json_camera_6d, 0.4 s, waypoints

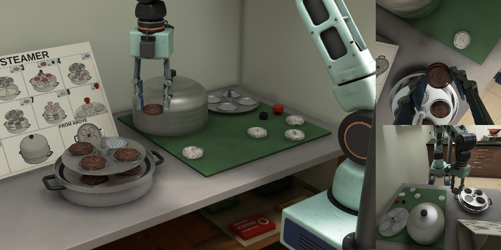R -86 -57 1313, 0 92 40, 98 8 -17, 53. Base. Camera 636, 0 -92 -40
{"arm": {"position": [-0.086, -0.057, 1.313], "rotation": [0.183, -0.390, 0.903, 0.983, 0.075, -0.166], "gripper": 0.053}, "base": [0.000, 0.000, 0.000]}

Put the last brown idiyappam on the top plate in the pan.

{"arm": {"position": [-0.170, -0.046, 1.265], "rotation": [0.182, -0.388, 0.904, 0.983, 0.079, -0.164], "gripper": 0.051}, "base": [0.000, 0.000, 0.000]}
